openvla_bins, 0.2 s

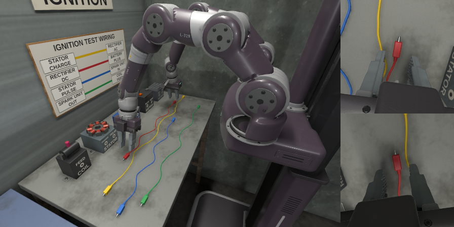R 23 -107 1086, 9 70 71, 92 22 -33, 36. L -175 129 700, -10 95 30, -92 -21 34, 36. Base. Camera 535, 1 -85 -53

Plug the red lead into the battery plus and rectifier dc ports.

129 140 139 128 129 128 98 127 142 135 128 128 128 97 128 128 128
